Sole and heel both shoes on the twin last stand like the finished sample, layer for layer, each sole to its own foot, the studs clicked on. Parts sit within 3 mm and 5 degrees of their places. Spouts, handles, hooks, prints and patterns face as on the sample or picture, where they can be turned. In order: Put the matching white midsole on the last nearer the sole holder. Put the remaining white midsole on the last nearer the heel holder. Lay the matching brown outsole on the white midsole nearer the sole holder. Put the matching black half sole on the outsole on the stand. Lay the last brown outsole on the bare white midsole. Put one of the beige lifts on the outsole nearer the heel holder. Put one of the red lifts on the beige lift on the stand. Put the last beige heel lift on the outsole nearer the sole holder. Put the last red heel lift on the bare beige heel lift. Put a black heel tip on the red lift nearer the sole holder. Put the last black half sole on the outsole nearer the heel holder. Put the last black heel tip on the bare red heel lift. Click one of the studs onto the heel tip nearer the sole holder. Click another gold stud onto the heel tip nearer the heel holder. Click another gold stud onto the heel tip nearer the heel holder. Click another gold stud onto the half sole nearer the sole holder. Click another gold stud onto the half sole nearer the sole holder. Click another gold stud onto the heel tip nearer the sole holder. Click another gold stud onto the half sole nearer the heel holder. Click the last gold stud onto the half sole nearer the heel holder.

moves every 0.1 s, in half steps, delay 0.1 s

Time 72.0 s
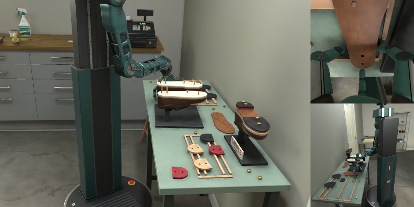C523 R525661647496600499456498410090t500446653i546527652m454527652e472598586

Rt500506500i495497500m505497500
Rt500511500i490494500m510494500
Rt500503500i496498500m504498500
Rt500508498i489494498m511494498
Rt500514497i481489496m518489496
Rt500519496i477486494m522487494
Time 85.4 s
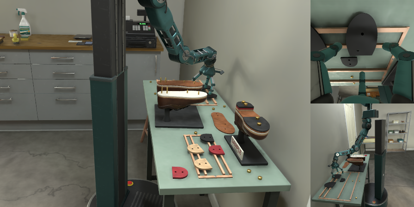C523 R584651670485599499457493410112t500436652i555532652m444532652e538584609

hold
R498512502500498500500
R498526502
R498534502500498500500
R498538502
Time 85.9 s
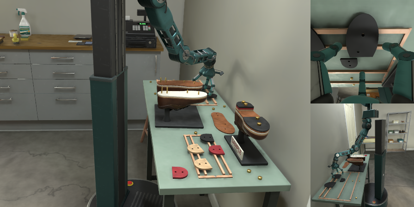C523 R584654670485599499458493410112t500436652i555532652m444532652e538584609

R498532500
R498524500
R500512500500500500500
R500504500
hold
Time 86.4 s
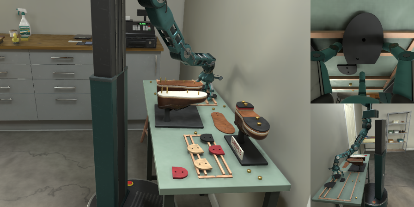C523 R583661670485599499458493409112t500436652i555532652m444532652e539582611

Rt500508500i497498500m503498500
Rt500509500i495497500m505497500
Rm505497500
Rt500497500i499499500m505497500
Ri498499500m501499500
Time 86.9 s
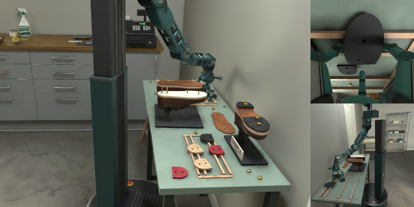C523 R583661670485599499458493409101t500443652i553530652m449529652e539582611

R500496500t500498500i497499500
R500490500t500501500m501500500
R500482500t500503500i497498500
R500476500
R500470500
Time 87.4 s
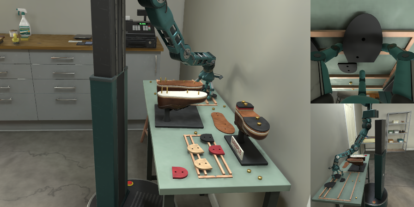C523 R583658670485599499458493409101t500440652i551529652m451529652e539583611

R500468500
R500470500m501499500
R500476500
R500486500
hold
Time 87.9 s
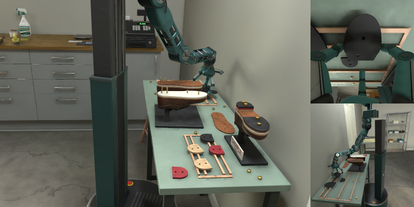C523 R583651670485599499458493409099t500441652i550529652m451528652e537584609

hold
hold
R500506500
R500512500
R500522500
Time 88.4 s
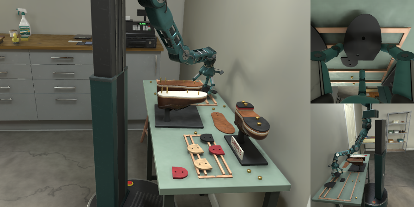C523 R583651670485599499458493409099t500441652i550529652m452528652e538584609

R500528500
R500532498
R500530500
R500524500
R500518500
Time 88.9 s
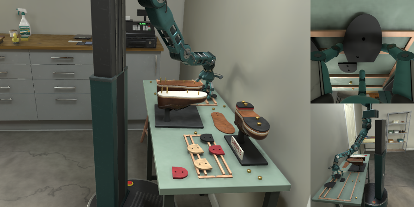C523 R583659670485599499458493409099t500440652i550529652m452528652e539582611

Rt500501500i499499500
Rt500500501i499500500m499500500
Rt500499500i501501500m499501500
Rt500498500i502501500m498501500
Rt500497500i503501500m497502500
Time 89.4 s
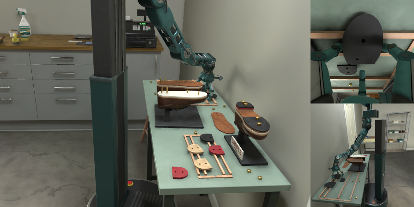C523 R583661670485599499458493409101t500439653i551530652m451528652e539582611

Rt500495500i505503500m493504500
Rt500497500
hold
Ri501500500
hold
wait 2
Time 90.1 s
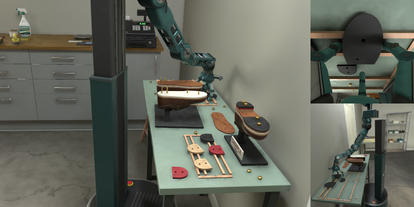C523 R583661670485599499458493409113t500435653i556532652m444532652e539582611

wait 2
R500502500t500503500i496498501m503498501
Rt500506500i495497501m505497501
Rt500505500i495497500m505497500
Ri496498500m504498500
Rt500501500i496498500m504498500
Rt500498500i499499500m501499500
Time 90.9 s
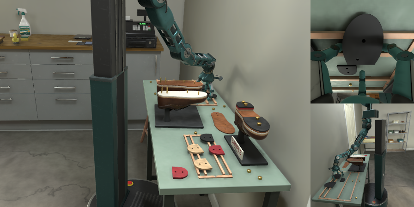C523 R583661670485599499458493409102t500440653i551530652m449529652e540582611

hold
Rt500501500i498499500m502499500
Ri497498500
hold
Rt500502500
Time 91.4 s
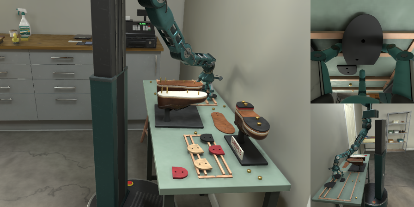C523 R583661670485599499458493409099t500439653i550529652m452528653e540582611

hold
R500498500
R500496500
R500492500
R498488500
